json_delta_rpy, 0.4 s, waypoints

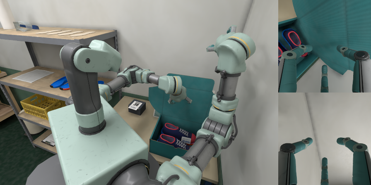R 641 6 664, 84 53 -11, -36 70 61, 75, tips 0 -45 147, 39 23 146, -39 23 146. L 587 141 338, 68 26 -68, 48 55 69, 75, tips 0 45 147, 40 -23 147, -39 -23 147. Base. Camera -31 -305 800, 50 70 -51, 81 -58 -1

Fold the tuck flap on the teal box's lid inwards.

{"right": {"position": {"x": -11.2, "y": 7.1, "z": 5.0}, "rotation": {"roll": -0.2, "pitch": -0.4, "yaw": 0.0}, "grip": 0.53, "thumb": {"thumb_x": 0.0, "thumb_y": -0.1, "thumb_z": 0.2}, "index": {"index_x": 0.2, "index_y": 0.2, "index_z": 0.0}, "middle": {"middle_x": -0.2, "middle_y": 0.2, "middle_z": 0.0}}, "left": {"position": {"x": -8.3, "y": 5.2, "z": 3.8}, "rotation": {"roll": -0.2, "pitch": -0.4, "yaw": -0.1}, "thumb": {"thumb_x": 0.0, "thumb_y": 0.1, "thumb_z": 0.0}, "index": {"index_x": -0.4, "index_y": 0.4, "index_z": 0.7}, "middle": {"middle_x": -0.3, "middle_y": -0.9, "middle_z": 0.0}}, "base": {"forward": -42.4, "left": 2.0, "turn_left": 9.8}}
